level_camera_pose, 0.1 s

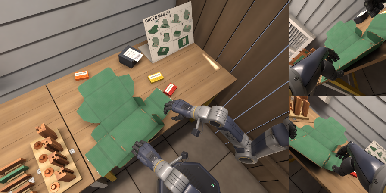R 182 745 336, -26 96 10, -77 -27 58, 31, tips 15 26 124, 21 71 125, 4 73 125, -12 73 122, -28 75 109. L 51 797 175, -23 94 26, 63 35 -69, 40, tips 15 -19 125, 21 -75 125, 4 -74 125, -13 -75 121, -27 -77 110. Base. Camera 896, 6 86 51, 100 -7 0
R545686334474596510423473558031t500500500i500500500m500500500r500500500l500500500 L513699294477594526563535431040t500500500i500500500m500500500r500500500l500500500 B500500500

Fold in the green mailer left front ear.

R541692325474595517427469561036t500496500m500499500 L503697289486597519571523433041t500501500i500499500l500499500
